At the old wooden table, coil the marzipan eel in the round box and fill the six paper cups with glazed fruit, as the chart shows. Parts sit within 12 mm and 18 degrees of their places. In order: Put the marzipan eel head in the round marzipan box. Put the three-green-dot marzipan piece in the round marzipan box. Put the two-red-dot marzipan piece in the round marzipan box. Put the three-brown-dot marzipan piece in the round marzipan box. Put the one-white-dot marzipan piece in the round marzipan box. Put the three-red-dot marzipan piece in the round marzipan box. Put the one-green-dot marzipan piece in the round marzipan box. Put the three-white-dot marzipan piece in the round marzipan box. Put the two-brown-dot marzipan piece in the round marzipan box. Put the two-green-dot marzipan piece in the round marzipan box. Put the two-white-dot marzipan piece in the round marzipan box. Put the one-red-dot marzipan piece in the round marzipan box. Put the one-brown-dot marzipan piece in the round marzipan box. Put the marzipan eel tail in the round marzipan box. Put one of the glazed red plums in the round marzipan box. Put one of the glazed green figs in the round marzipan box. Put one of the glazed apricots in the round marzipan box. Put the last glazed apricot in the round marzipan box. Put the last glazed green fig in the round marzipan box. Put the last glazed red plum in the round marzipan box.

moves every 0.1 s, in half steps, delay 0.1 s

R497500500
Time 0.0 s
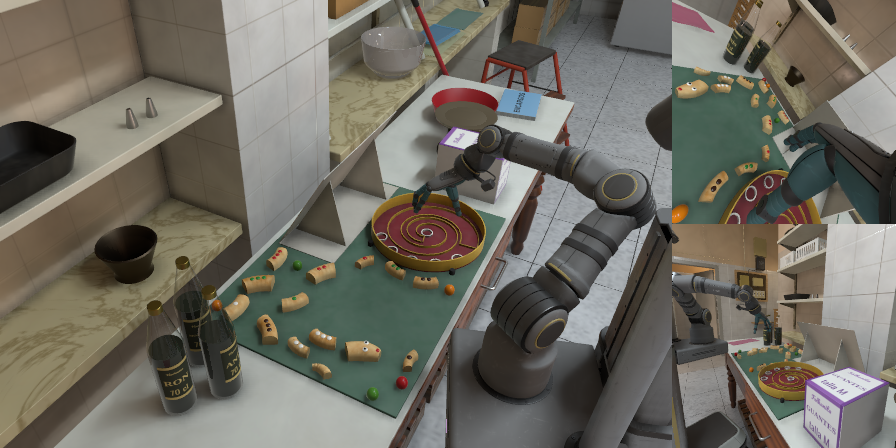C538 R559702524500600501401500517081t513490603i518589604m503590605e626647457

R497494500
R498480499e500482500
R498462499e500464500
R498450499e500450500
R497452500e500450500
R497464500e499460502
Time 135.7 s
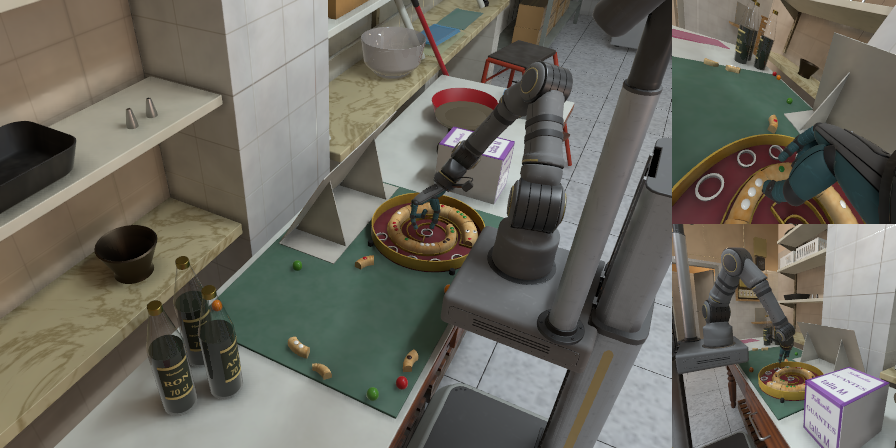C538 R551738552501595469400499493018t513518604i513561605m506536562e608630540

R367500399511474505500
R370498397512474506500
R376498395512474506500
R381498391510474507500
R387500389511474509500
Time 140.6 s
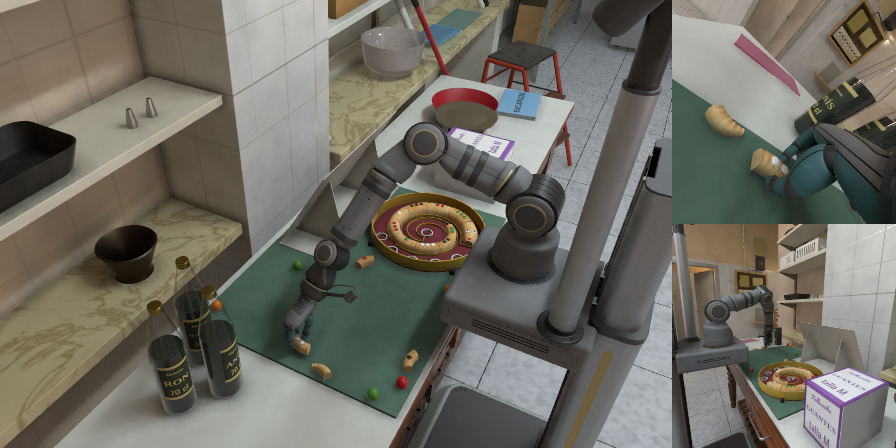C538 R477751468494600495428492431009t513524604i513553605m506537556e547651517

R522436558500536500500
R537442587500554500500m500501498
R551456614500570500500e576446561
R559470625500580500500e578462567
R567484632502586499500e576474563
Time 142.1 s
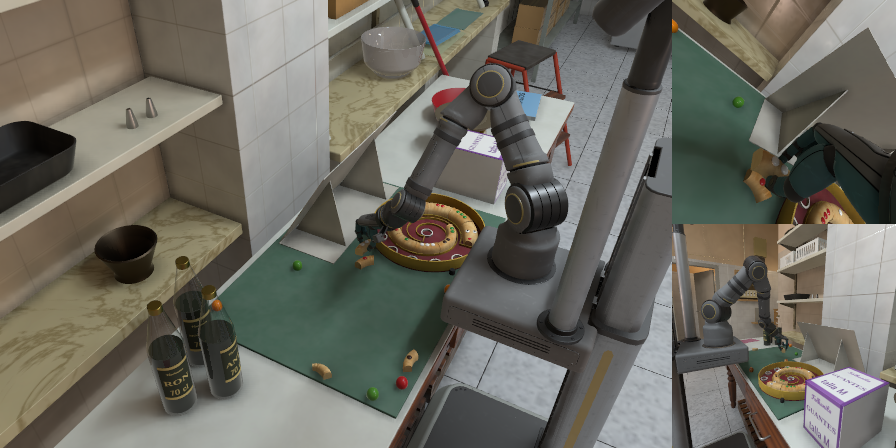C538 R522737540496600506445493583009t513524604i513553605m506538553e585629535

R611500607502590499500e534494505
R616504604502588499500e531498509
R620508603500588500500e532504514
R623514601500588500500e533510521
R626518598500588500500e534518527
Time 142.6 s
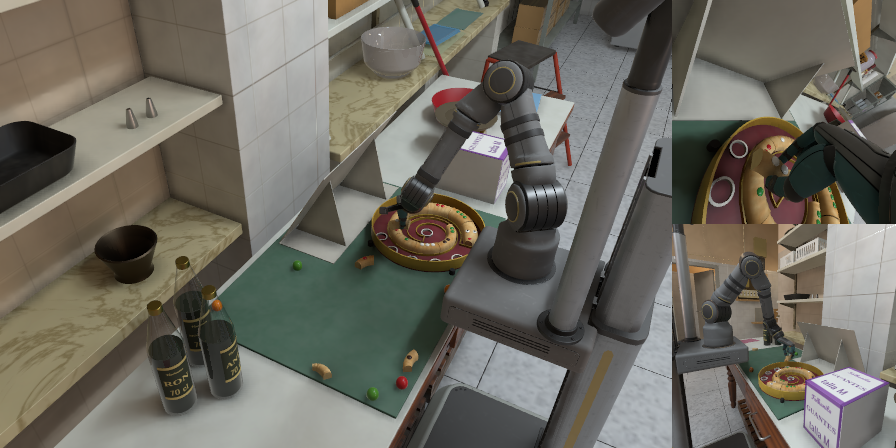C538 R549738563501600507511493599009t513524604i513553605m506538553e593629538

R623520591502584499500e533524528
R616522581500576497500e531526529
R592518562500558497500
R562512541500540500500
R531506522
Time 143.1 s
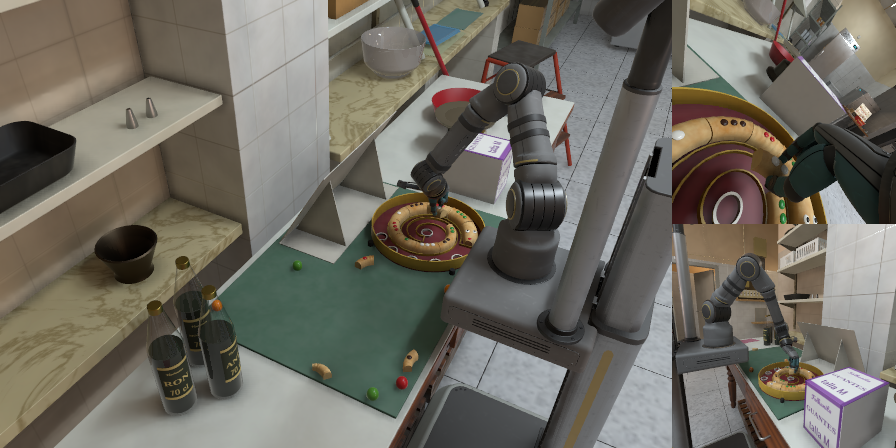C538 R574743581506600505564492577009t513524604i513553605m506538553e599633543

R511502509502508499500
hold
hold
hold
hold
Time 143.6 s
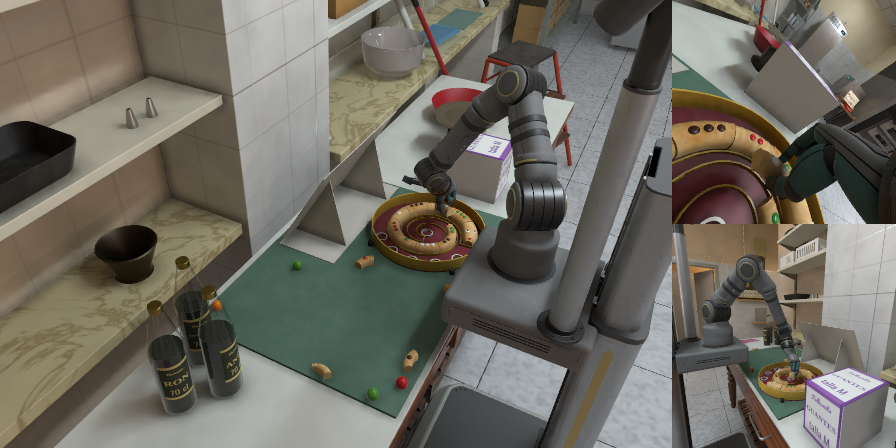C538 R577743583506600505568492573009t513524604i513553605m506538553e600634544

hold
R497500500
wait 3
R499514498500500503500
R498528497
R498538497
R499540498500502500500
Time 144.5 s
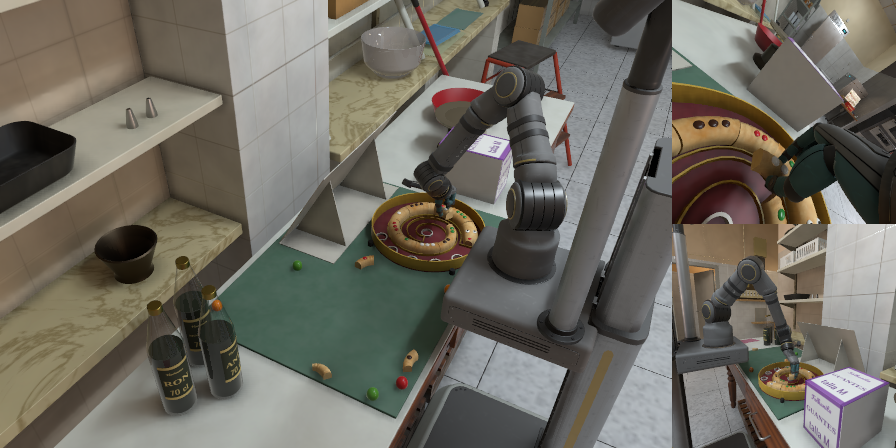C538 R576747582505600505568493573009t513524604i513553605m506538553e599637546

R502536499500506500500
R503530498500510500500
R502520496500510500500
R502512496500510500500
R503506498
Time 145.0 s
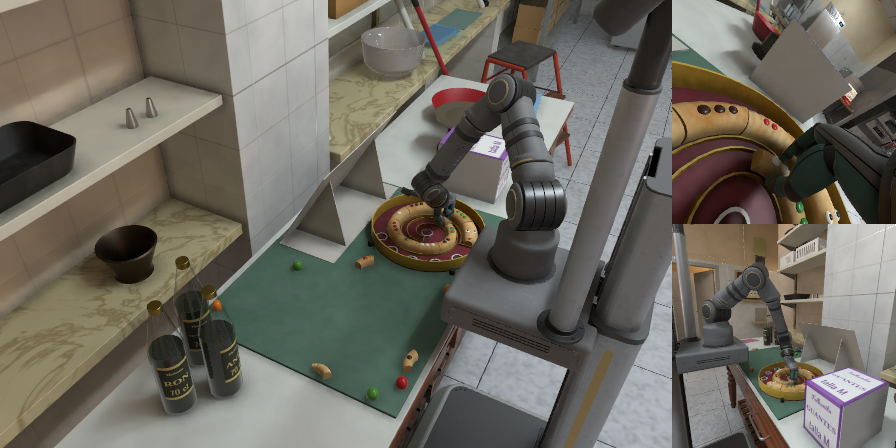C538 R577754581506600505573493568009t513524604i513553605m506538553e597642549

hold
R500500500
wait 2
Rt501507499i501494499
Rt500501500i500499500
Rt500499500i500501500
Rt500498500i500501500
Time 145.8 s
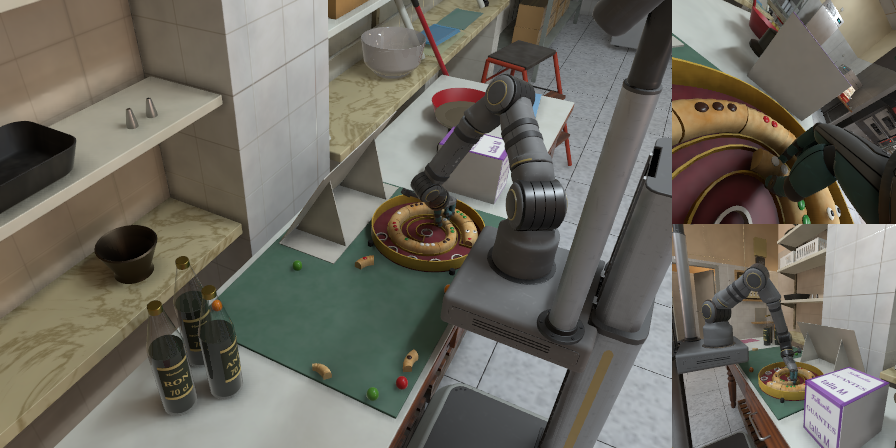C538 R577754581506600505573493567011t513523604i513554605m506538553e597642549

Rt500498500i500502500
hold
hold
Ri500502500m500499504
Ri500502500m500500505
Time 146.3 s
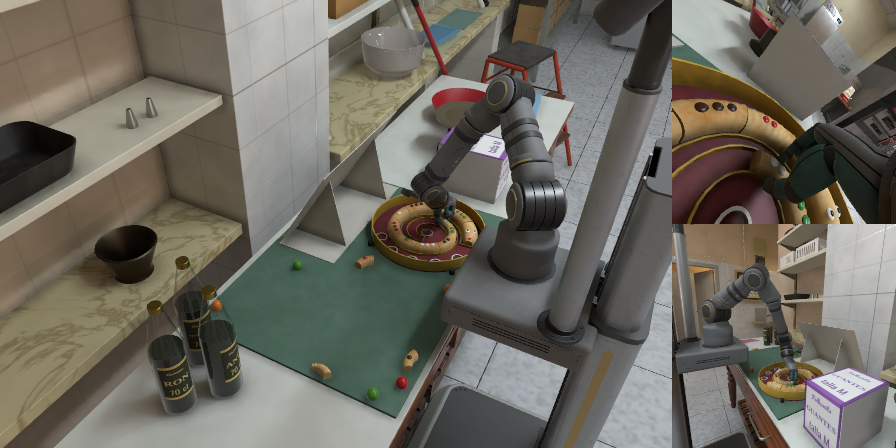C538 R577754581506600505573493567014t513520604i513556605m506538553e597642549

Rt500499500i500502500m500500505
R500498500m499500505
R500496500
R500486500m500499503
R500472500m500500502e512482489
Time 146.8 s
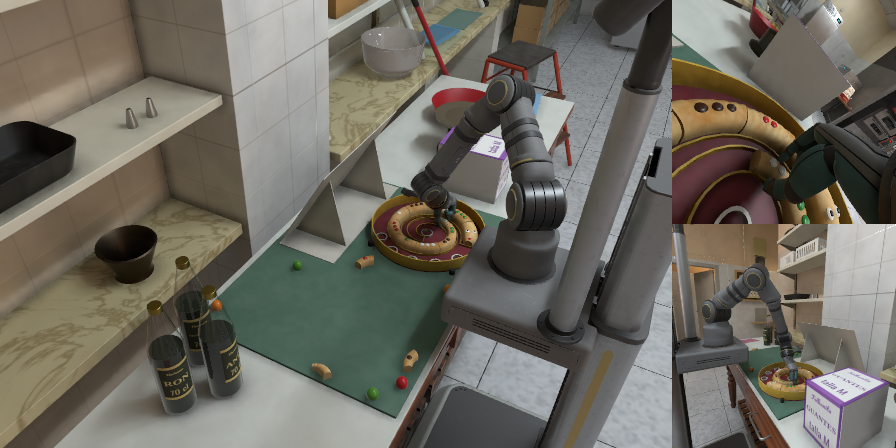C538 R577754581506600505573493567016t513520604i513559605m505537560e597642549

R493458498500498500500t500499500i500501500
R485450489499492498500
R462444476496478498500t500499500
R434446457493460498500
R408454438491444494500
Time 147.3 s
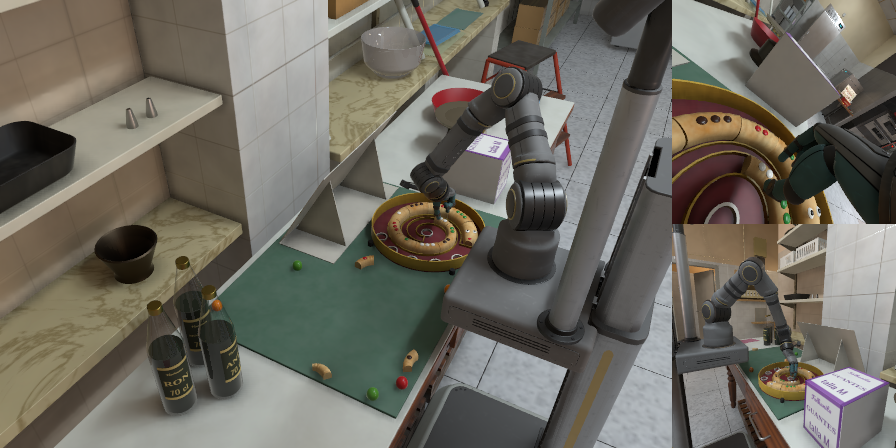C538 R573743579506600504567493574017t512519604i513560605m505537562e597633543

R389466425491434491500e468476474
R378482418491428491500e459494485
R374498416491424491500e450508497
R375512413492424489500e440520502
R375522413493424488500e432532505
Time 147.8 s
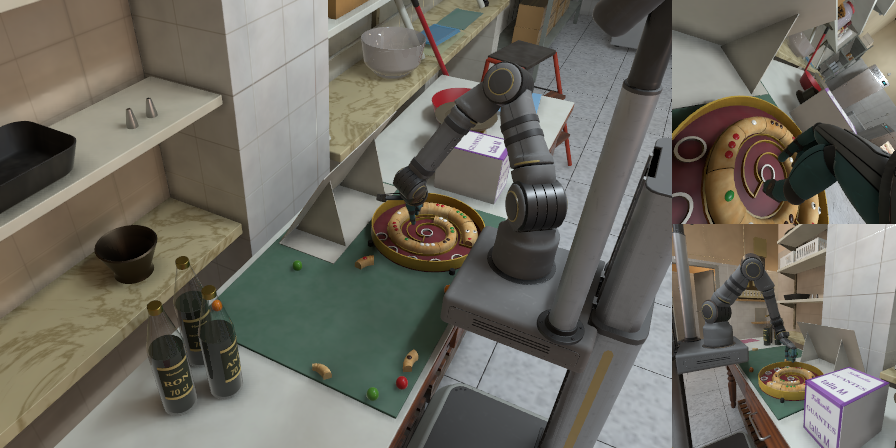C538 R547738561511599502520496598017t512519604i513560605m505537562e587632539

R379528415495428489500
R386530422497432490500
R406528435499442491500
R431522454498458494500
R458514473499474498500
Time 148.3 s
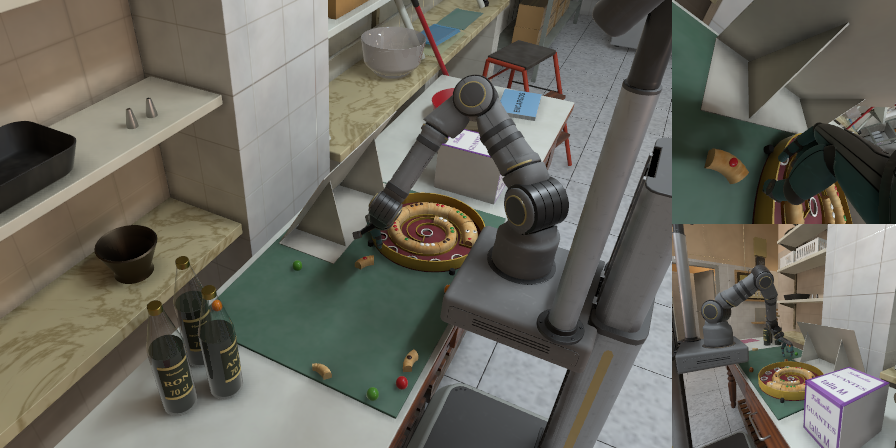C538 R522744544518598507467499595017t512519604i513560605m505537562e572640538

hold
hold
hold
hold
hold
hold
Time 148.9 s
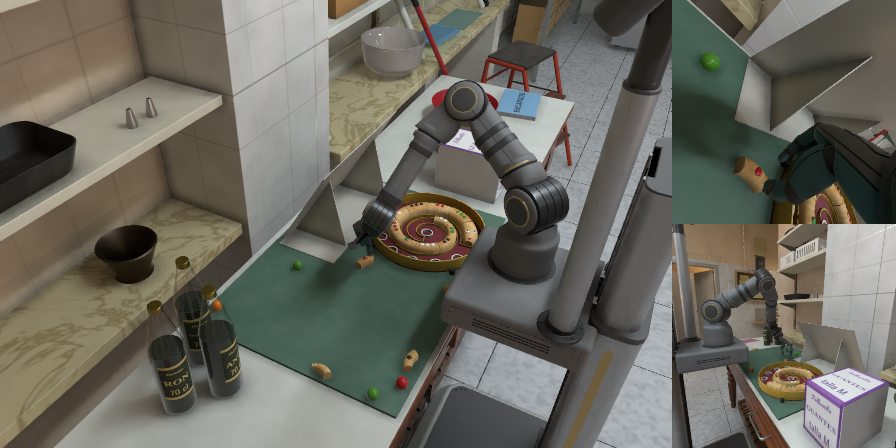C538 R519746541518598508460500592017t512519604i513560605m505537562e571641538

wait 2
R501508502
R501520502499502498500
R501532502e488528511
R501538502e484534512
R501538502e485532511
R501534502t500503500i500497500
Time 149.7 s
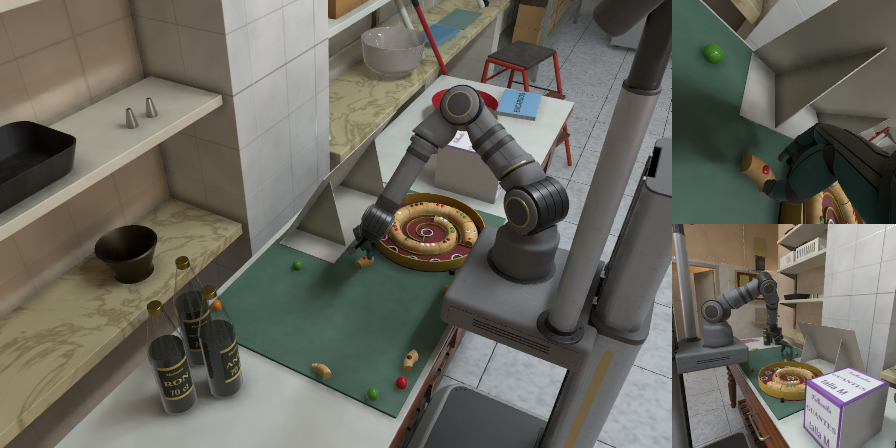C538 R519751542519598507461500592017t512519604i513560605m505537562e568646540

R500524500t500505500i500494500
R501516502
R500508500t500504500i500494500
Rt500501500i500494500
Rt500502500i500496499
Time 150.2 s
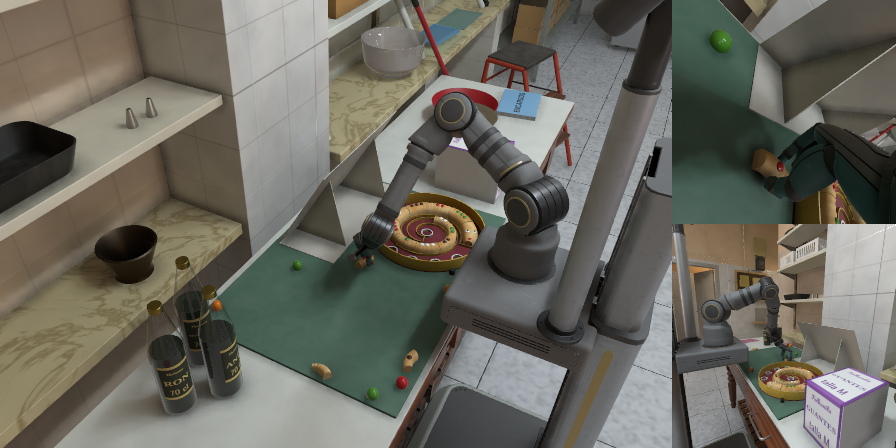C538 R519756542519598508461500592010t512523605i513555606m505537562e566649541

Rt501507498i501492497m500500499
Rt501513496i502488495m500500497
Rt501514496i502488496
Rt501514496i502488496m500500497
R501498502m500500497
